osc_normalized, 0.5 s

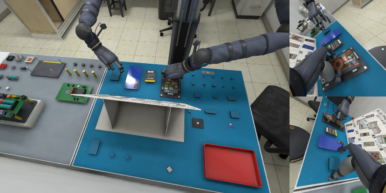R 353 -331 63, 0 1 -100, 29 96 1, 94, tips 15 -8 124, 24 101 126, 6 102 125, -10 40 66, -21 39 60. L 326 -5 32, -10 1 -100, -11 99 2, 23, tips 17 -20 107, 17 -73 107, 6 -44 67, -10 -40 60, -21 -40 54. Base. Camera 804 9 649, -46 -18 -87, -27 96 -5

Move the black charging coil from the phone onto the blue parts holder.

[0.000, 0.000, 0.000, 0.000, 0.000, 0.000, -0.97, 0.000, 0.000, 0.000, 0.000, 0.000, 0.000, 0.000, 0.000, 0.000, 0.000, 0.000, 0.000, 0.000, 0.000, 0.000, -0.001, 0.000, 0.089, 0.000, 0.000, 0.000, 0.82, 0.000, 0.000, 0.000, 0.000, 0.000, 0.000, 0.000, -0.007, -0.015, 0.001, -0.005, -0.014, -0.003, -0.008, -0.012, 0.000, 0.000, 0.000]
